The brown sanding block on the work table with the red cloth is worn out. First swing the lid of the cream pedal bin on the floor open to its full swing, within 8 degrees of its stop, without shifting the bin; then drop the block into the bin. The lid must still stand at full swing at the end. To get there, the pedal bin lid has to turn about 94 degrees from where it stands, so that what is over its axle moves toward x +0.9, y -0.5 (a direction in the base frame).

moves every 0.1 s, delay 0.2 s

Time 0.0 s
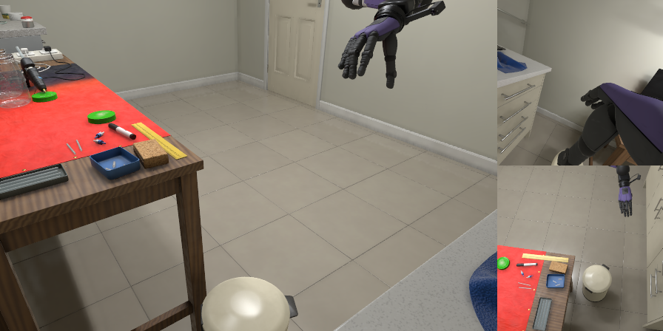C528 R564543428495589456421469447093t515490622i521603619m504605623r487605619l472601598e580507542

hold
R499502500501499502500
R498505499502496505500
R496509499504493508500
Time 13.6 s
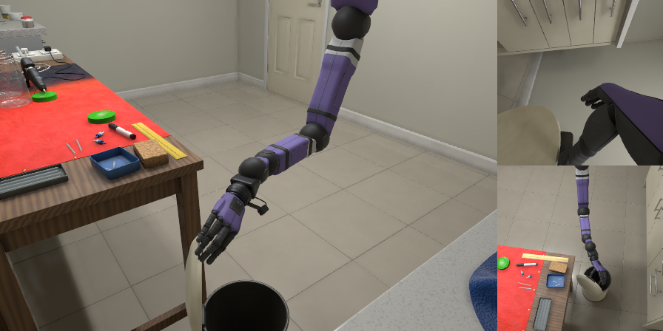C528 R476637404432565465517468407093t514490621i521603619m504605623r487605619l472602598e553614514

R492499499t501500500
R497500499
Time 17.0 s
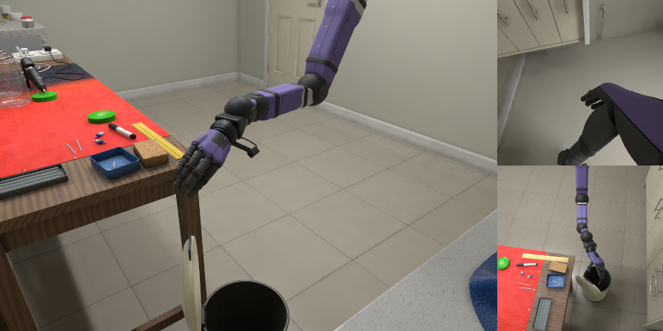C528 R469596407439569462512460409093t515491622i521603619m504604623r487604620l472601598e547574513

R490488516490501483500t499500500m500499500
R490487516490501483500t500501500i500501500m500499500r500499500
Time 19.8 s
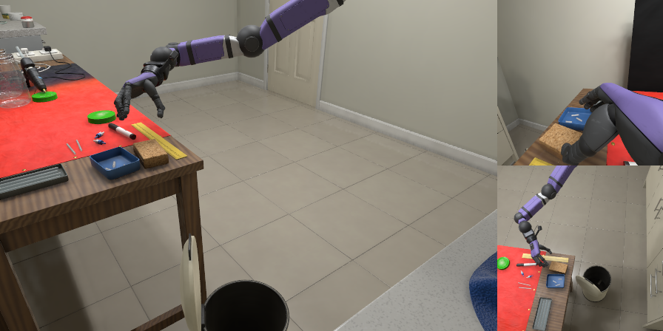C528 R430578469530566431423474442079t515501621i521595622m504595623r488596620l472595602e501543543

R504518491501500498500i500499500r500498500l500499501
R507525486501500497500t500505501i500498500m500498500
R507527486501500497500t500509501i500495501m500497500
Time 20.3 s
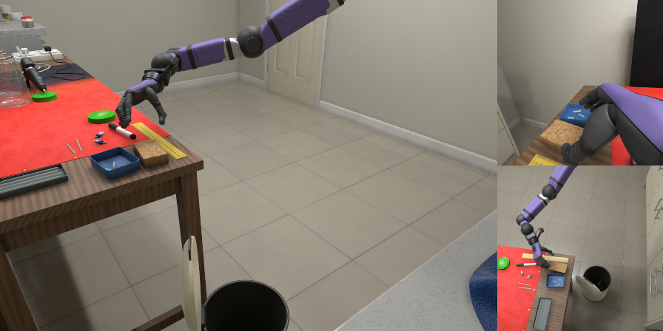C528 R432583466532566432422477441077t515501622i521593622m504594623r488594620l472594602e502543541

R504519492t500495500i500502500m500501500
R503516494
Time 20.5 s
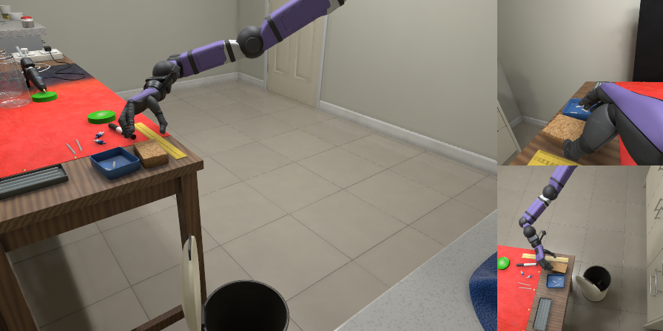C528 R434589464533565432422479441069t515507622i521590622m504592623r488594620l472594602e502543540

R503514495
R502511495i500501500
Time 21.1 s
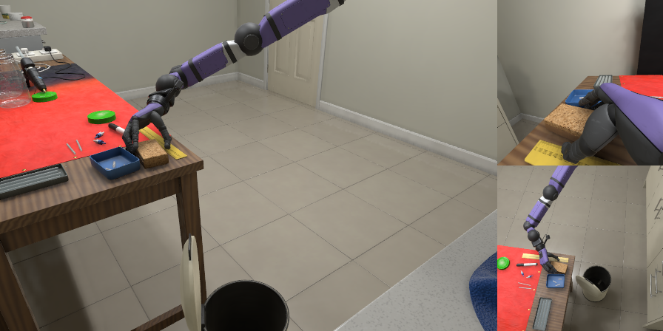C528 R436597460534565432422479441075t515502622i521592622m504593623r488594620l472594602e500540537

Rt500511500i500488501m500488500r500489500l501490503
Rt500511500i500488501m500488500r500489500
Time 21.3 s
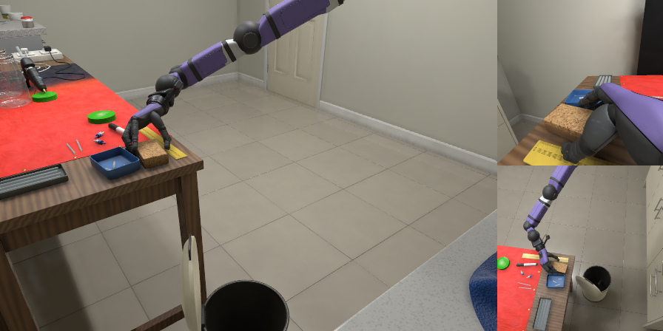C528 R435597460533566432422479441075t515502622i521593622m504593623r488594620l472594602e500539537

Rt500509499i500489500m500489500r500490500
Rt500499500i500502500m500501500l500496501
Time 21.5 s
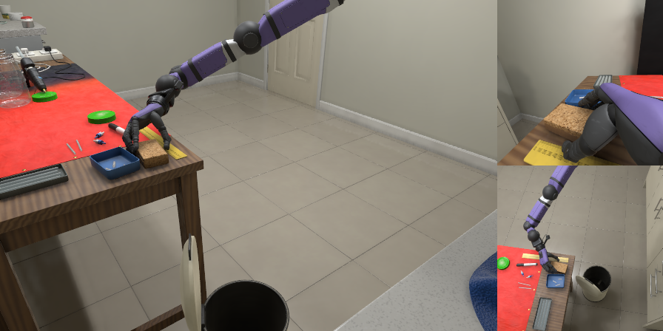C528 R435597460533566432422479441071t515504622i521590623m504591623r488592620l472592603e500539537

Rt500505499i499500500m500498499l500497501
Rt500515498i499496500m500496499
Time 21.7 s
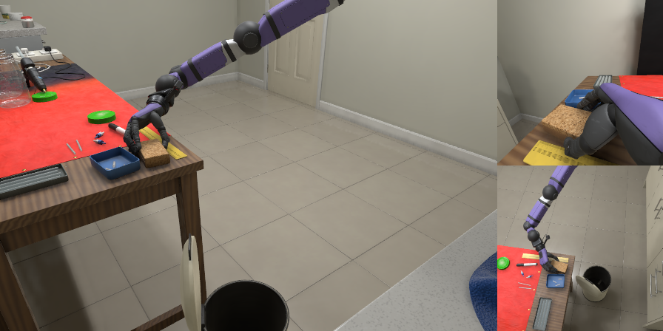C528 R435597460533566432422479441057t515510622i521582623m504583623r488583620l472584605e500539537

R501500500t501520497i499490500m500493499
Rm500492499r500499500
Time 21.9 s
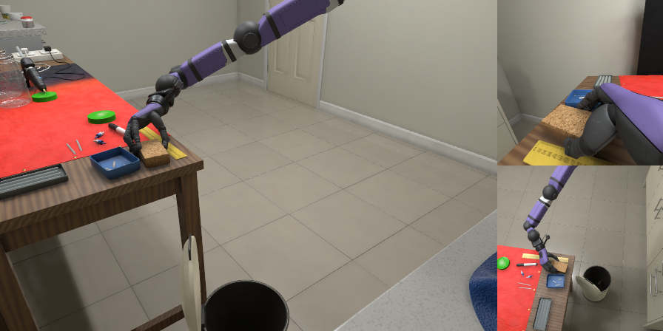C528 R435597460533566432422479441059t515510622i521583623m504584623r488581620l472582606e500540537

Rt500520496i500489499m501486498r500496499l500496501
hold
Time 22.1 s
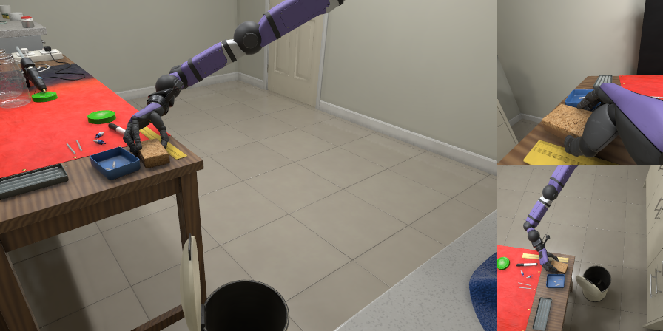C528 R435597460533566432422479441055t516513622i521581623m504585623r488581620l472581606e500540537

Rr500495499
hold
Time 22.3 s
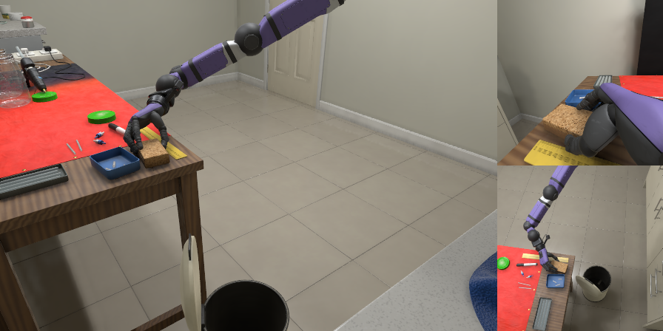C528 R435597460533566432422479441053t516513622i521579623m503585623r488581620l472581607e500541537

hold
R499490502
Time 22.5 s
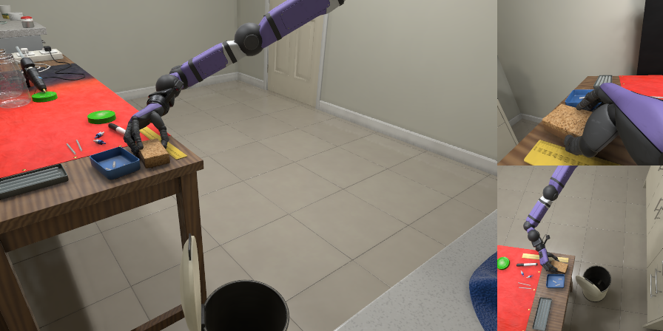C528 R435597460533566432422479441053t516513622i522579623m504584623r488580619l472578607e500541537

R498479504
R502472503
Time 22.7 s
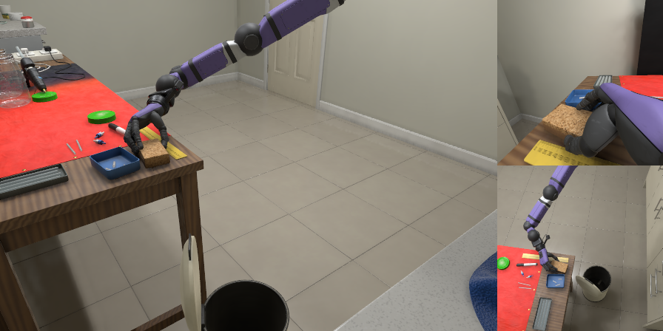C528 R435597460533566432422479441053t516513622i522579623m504584623r487580619l472578607e500541537

R509472500
R517475495t498520496i499493500
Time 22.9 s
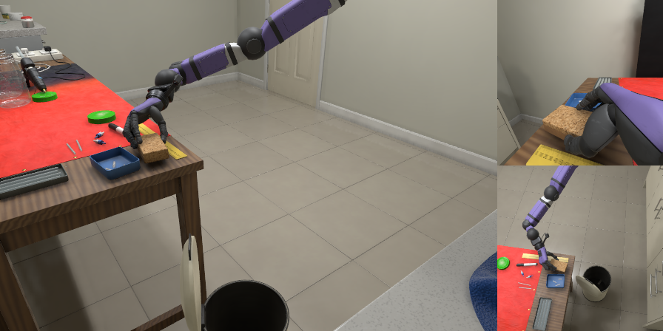C528 R435592461533566432422479441053t516513622i522578623m504584623r487580619l472578607e502544538

R529484488500501499500i499498500m501486498r501496500
R539493481500502499500
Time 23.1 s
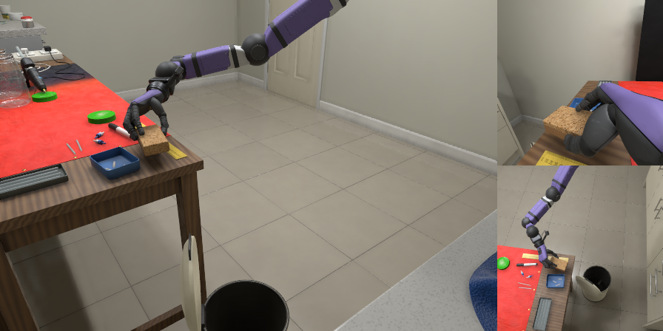C528 R437587461533566433422479441050t517513622i522574623m503584623r487580619l472578607e506549538

R549500476500503500500
R552501475500503500500
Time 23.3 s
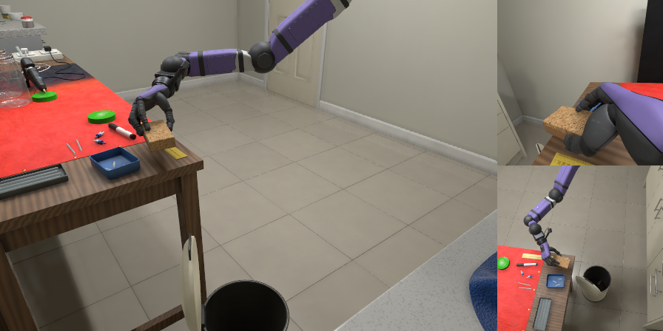C528 R443584458533566433421480442050t517513622i521574623m503584623r487580619l472578607e511555538

R552500474499503500500
R552501473499503500500t497520496
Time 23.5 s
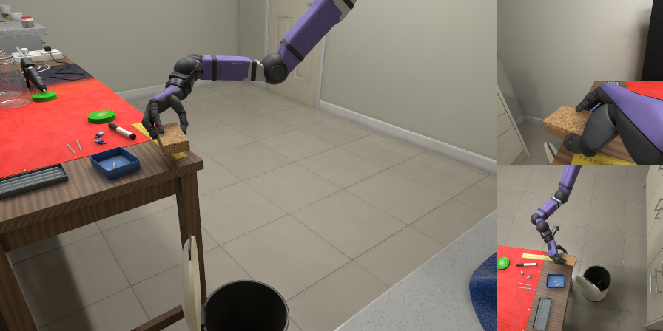C528 R453584454531566432420480444051t517513622i521574623m503584623r488580619l472578607e520563536

R553504473500503500500
R552508473500503500500
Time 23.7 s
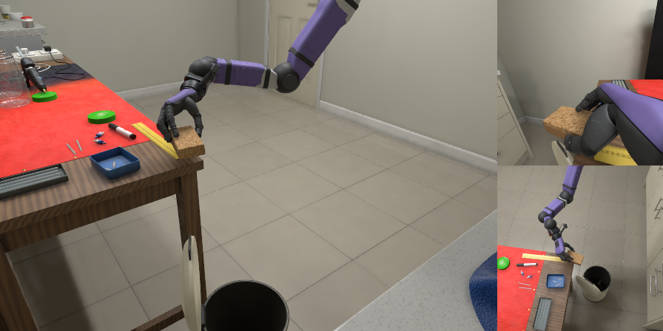C528 R464584448529566431419480446051t517513622i521574623m503584623r488580619l472578607e529570534

R549515473500504500500
R547522474500504500500
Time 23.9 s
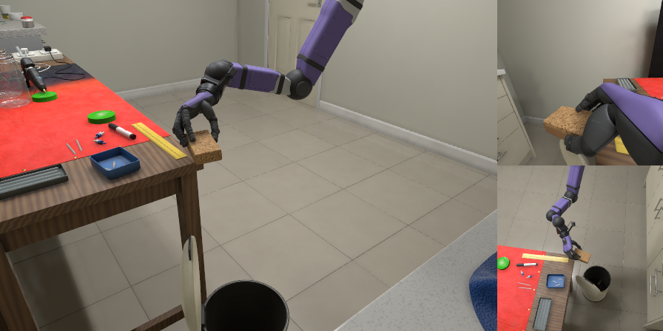C528 R474585443528567431417480447051t516513622i521574623m503584623r488580619l472578607e539575533

R543532476499504500500
R536540478499504500500
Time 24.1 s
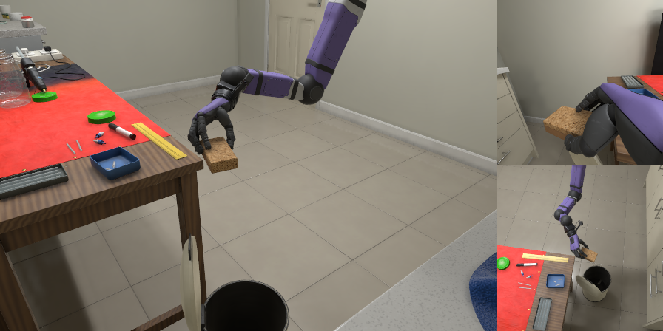C528 R484588438526567430416480450051t516513622i521574623m503584623r488580619l472578607e549579533

R527548482500504500500
R519552484500504501500t496520495m502486497l501499500
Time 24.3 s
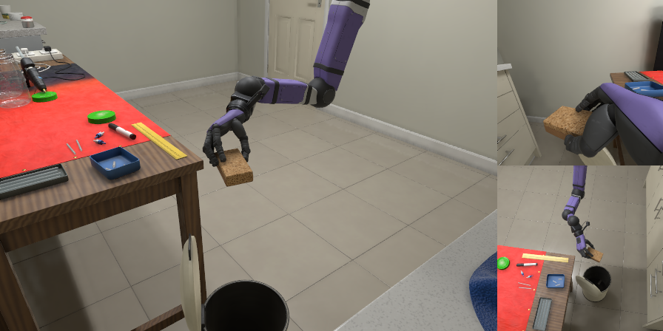C528 R492595433524566429415480452051t516513622i521574623m503584623r488580619l472578607e558582534

R511556488499504501500
R506558491499504500500
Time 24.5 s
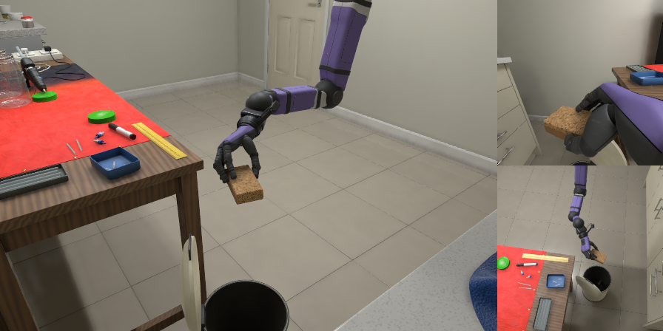C528 R498604430523567429413480454051t516513622i521574623m503584623r488580619l472578607e565584535

R502559493500504500500
R499558493500503500500
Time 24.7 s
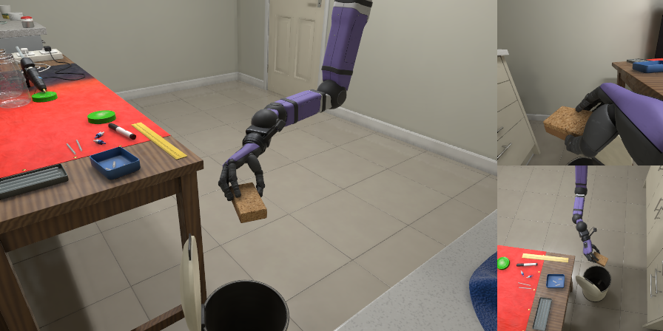C528 R500616427521566428412479456051t515513622i521574623m504585623r488581619l473578607e568584536

R498558494500503500500
R498558495500503500500t498520496l500501500
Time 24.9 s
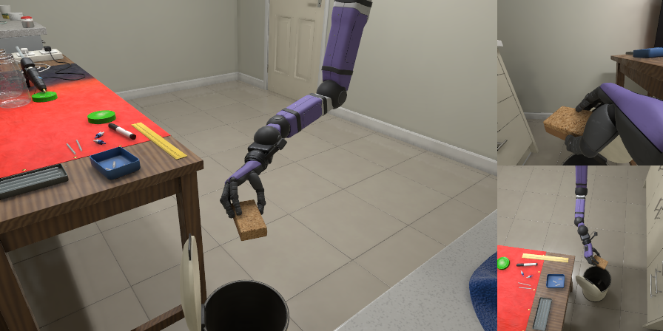C528 R500627426519566427411480458051t515514622i521574623m504585623r488581619l473578607e568584535

R499555495500503500500
R500549495
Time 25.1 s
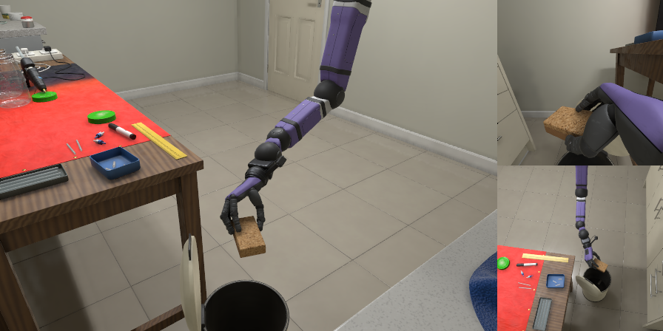C528 R500639425518566427411480460051t515514622i521574623m504585623r488581619l473579607e565583532

R499538496500502500500
R499528497
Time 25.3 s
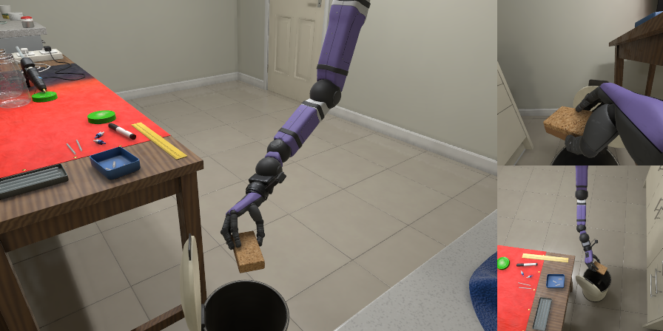C528 R500650424517566426410480462051t515513622i521574623m504585623r488581619l472580607e561582527

R500516499500501500500
Rl500498500
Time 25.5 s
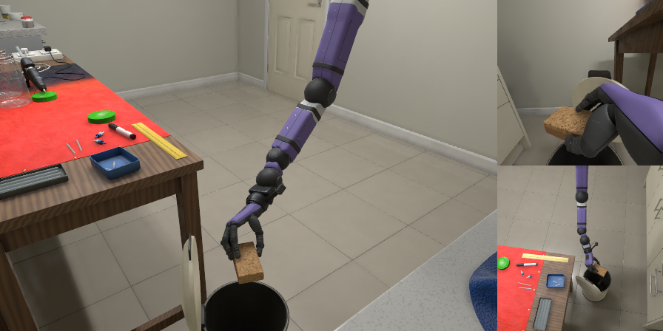C528 R499657423516565426410479463051t515513622i521574623m504585623r488581619l472580607e556579522

hold
R501501500
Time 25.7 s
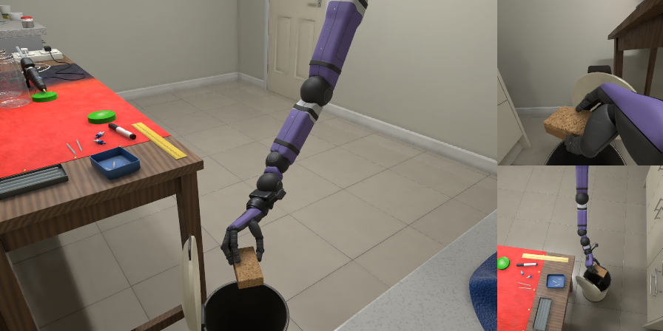C528 R499660423515565426409479463051t515513622i521574623m504585623r488581619l472580607e552577517

hold
hold
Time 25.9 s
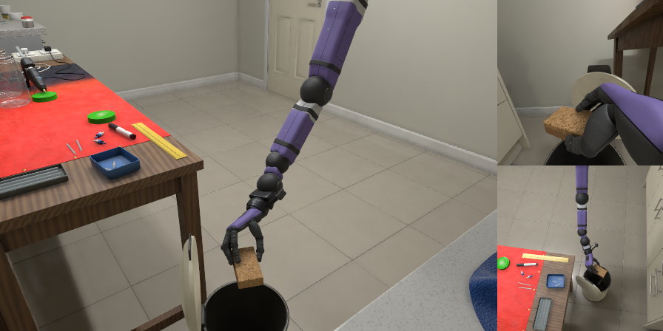C528 R499660423515565426409479463051t515513622i521574623m504585623r488581619l472578607e552577517

R500501501
R500506501e502507501
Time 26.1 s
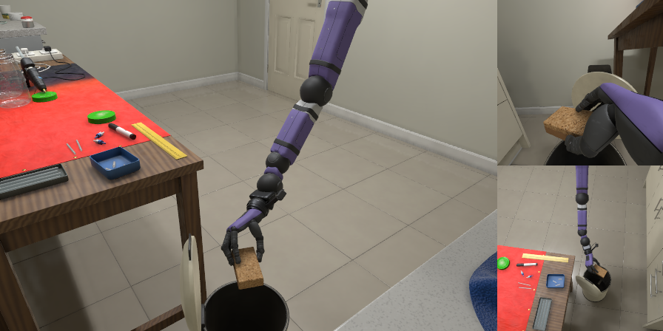C528 R499660423515565426409479463051t515513622i521574623m504585623r488581619l472578607e552576517

R499513500e502515502
R500520500e502522501
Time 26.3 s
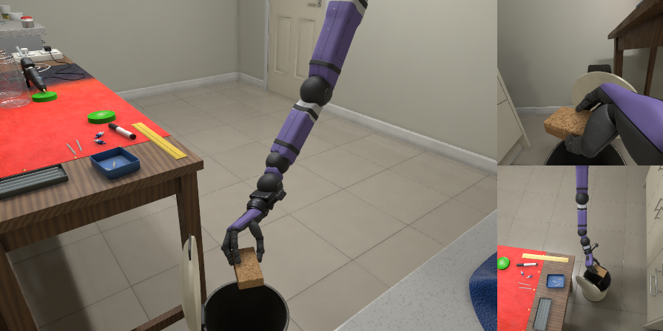C528 R499660423515565426409479463051t515513622i521574623m504585623r488581619l472578607e552576517

R500526500e495519495
R500530500e489515489
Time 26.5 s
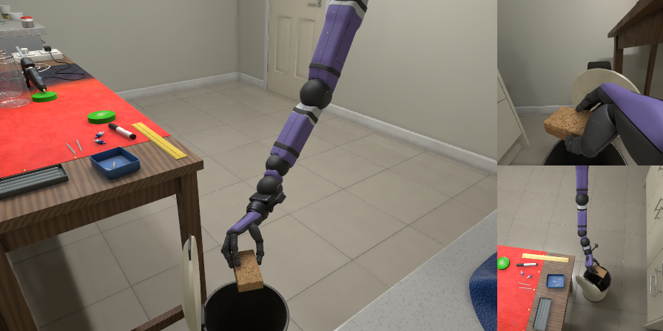C528 R499664423515565426409479463051t515513622i521574623m504585623r488581619l472578607e552579517

R499527499e494519493
R499524499e499522498
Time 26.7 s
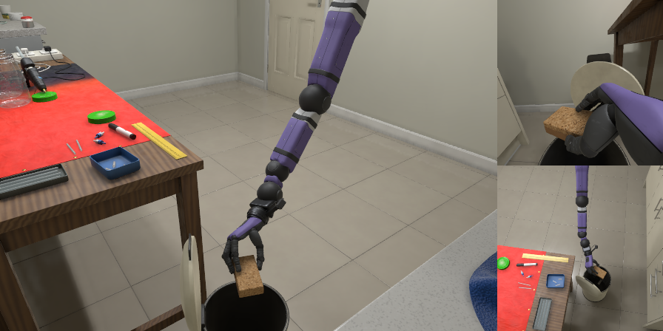C528 R500669423515565426409480463051t515513622i521574623m504585623r488581619l472578607e551583516

R501524501e501524500
R501524501t499520496i499498500m502485497l499499501e500523499
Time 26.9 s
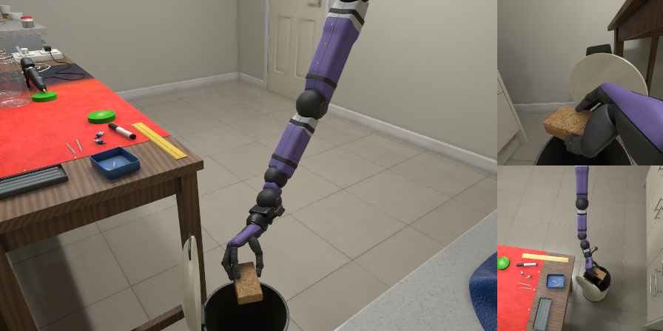C528 R499674422515565426409479463051t515513622i521574623m504585623r488581619l472578607e549586514

R499522499e501523500
R499521499e503525502
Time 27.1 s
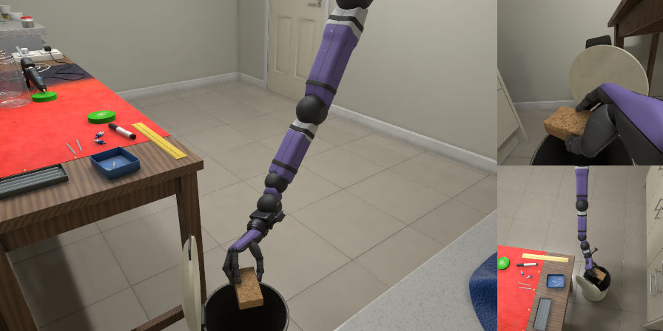C528 R499680423515565426409480463051t515513622i521574623m504585623r488581619l472578607e549591514

R500521500e505526504
R500518500e509529509
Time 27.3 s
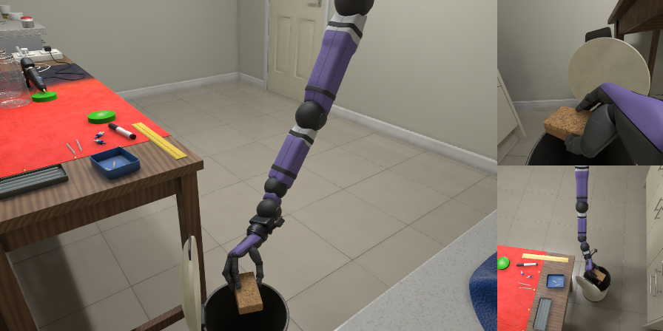C528 R499684423515565426409479463051t515513622i521574623m504585623r488581619l471578607e549596514

R500512500e510523509
Re506512505
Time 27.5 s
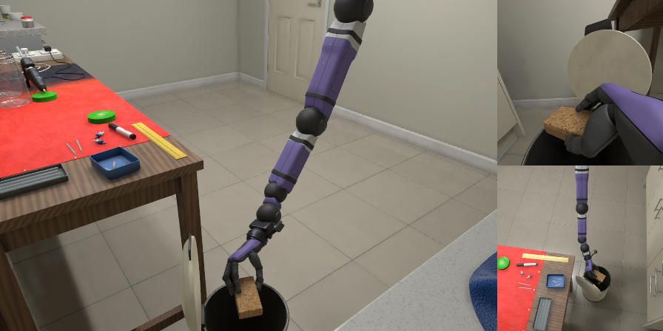C528 R499688423515565426409479463051t515513622i521574623m504585623r488581619l471578607e550601515

Rt499520496l501498500
hold
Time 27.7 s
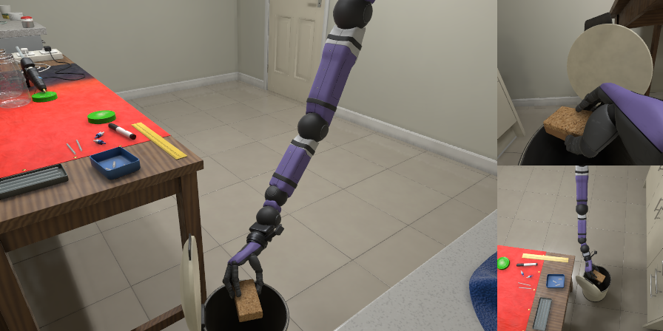C528 R499690423515565426409480463051t515513622i521574623m504585623r488581619l471578607e552607517

hold
hold
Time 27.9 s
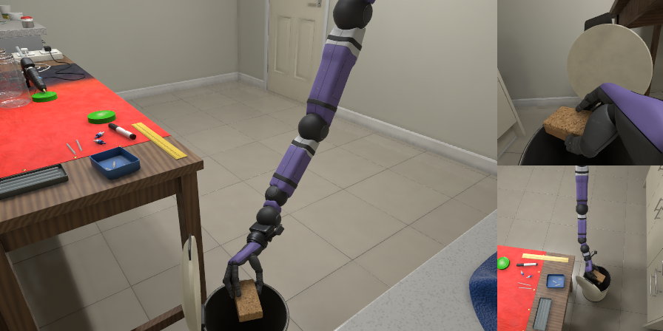C528 R499690423515565426409479463051t515513622i521574623m504585623r488581619l472578607e552607517

Rt499516498m501488498r500496500l501500500
R500500500t500506499i499500500m500495499r500499500l501500500
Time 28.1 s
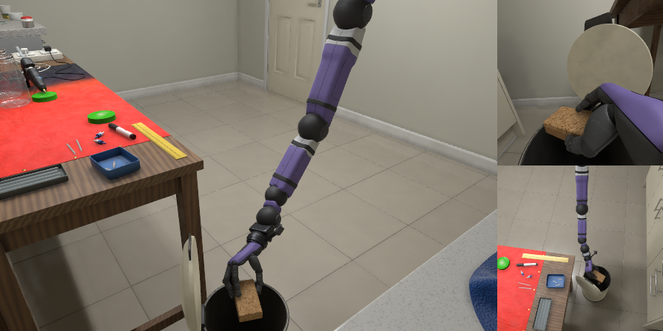C528 R499690423515565426409479463051t515513622i521574623m504585623r488581619l472577607e552607517

Rt500499500i500501500m500501500r500501500l500501500
Rt500498500i500502500m500502500r500502500l500501500
Rt500497500i500504500m500503500r500503500l500502500
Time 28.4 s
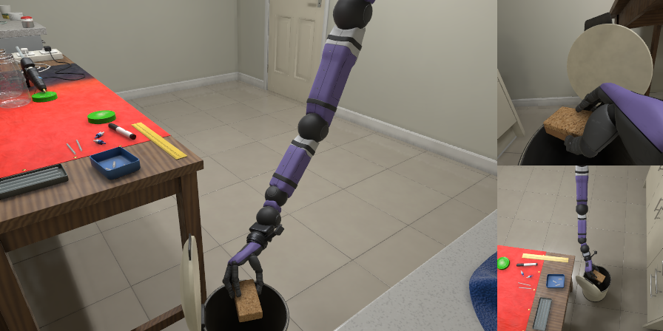C528 R499690423515565426409479463052t515513623i521574623m504585623r488581620l473578607e552607517

Rt500496500i500505500m500504500r500504500l500504499
Rt500491499i500516499m500511500r500511500l500512497
